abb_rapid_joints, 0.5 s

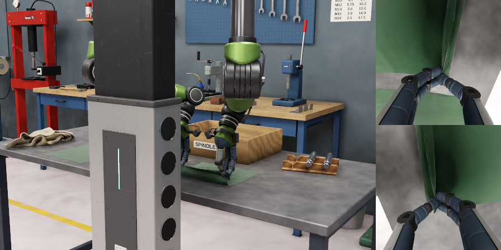R joints -32 -19 98 22 -113 35, 216 -90 42, -1 0 -100, 100 0 -1, 0, tips 0 -6 146, 12 4 147, -12 5 147. L joints -29 -19 99 20 -115 32, 219 105 42, -1 0 -100, -100 0 1, 0, tips 0 7 145, 12 -3 147, -12 -4 147. Torso joints 839. Base. Camera -1058 -889 458, 79 59 -17, 60 -80 0
T_ROB_R: MoveAbsJ [-32.3,-18.7,98.2,22.2,-113.4,35.1], vmax, fine, tool0;
T_ROB_R: g_MoveTo 0.0;
T_ROB_R: Set_thumb [0.0,-6.3,145.7];
T_ROB_R: Set_index [11.5,4.1,147.1];
T_ROB_R: Set_middle [-11.5,5.1,147.3];
T_ROB_L: MoveAbsJ [-29.1,-19.3,98.6,20.1,-114.6,31.9], vmax, fine, tool0;
T_ROB_L: g_MoveTo 0.0;
T_ROB_L: Set_thumb [0.0,6.8,145.0];
T_ROB_L: Set_index [11.5,-3.3,146.7];
T_ROB_L: Set_middle [-11.5,-3.8,146.7];
Set_torso [839.5];
Set_base [0.0,0.0,0.0];

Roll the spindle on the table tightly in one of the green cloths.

T_ROB_R: MoveAbsJ [-31.5,-17.8,97.1,21.6,-113.5,34.3], vmax, fine, tool0;
T_ROB_R: g_MoveTo 0.5;
T_ROB_R: Set_thumb [0.0,25.0,124.9];
T_ROB_R: Set_index [11.5,-20.7,132.1];
T_ROB_R: Set_middle [-11.5,-20.9,132.5];
T_ROB_L: MoveAbsJ [-28.4,-18.3,97.4,19.5,-114.6,31.1], vmax, fine, tool0;
T_ROB_L: g_MoveTo 0.2;
T_ROB_L: Set_thumb [0.0,-23.6,125.4];
T_ROB_L: Set_index [11.5,20.9,131.8];
T_ROB_L: Set_middle [-11.5,21.6,131.8];
Set_base [0.1,-0.1,0.0];
